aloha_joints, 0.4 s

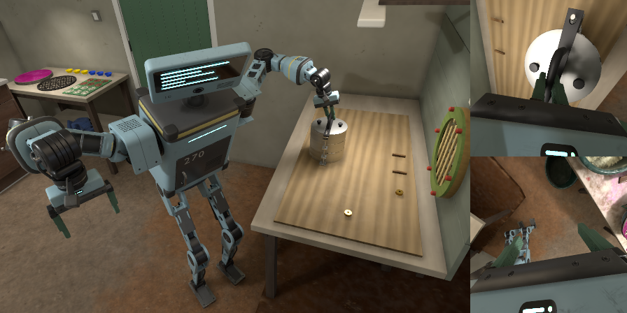R joints 23 122 17 94 124 -102 13, 379 -485 428, 0 0 -100, 0 -100 0, 110. L joints 91 129 -72 120 -86 66 115, 245 635 224, 29 18 -94, -81 -48 -33, 13. Torso joints 435. Base. Camera 1036 -499 973, -67 47 -58, 61 79 -7
[1.594, 2.249, -1.257, 2.090, -1.509, 1.149, 2.011, 0.12, 0.409, 2.135, 0.304, 1.647, 2.171, -1.782, 0.231, 1.00, 0.435, 0.000, 0.000, 0.000]

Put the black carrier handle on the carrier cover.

[1.595, 2.249, -1.260, 2.092, -1.511, 1.147, 2.012, 0.31, 0.410, 2.134, 0.304, 1.647, 2.171, -1.782, 0.231, 1.00, 0.435, 0.000, 0.000, 0.000]
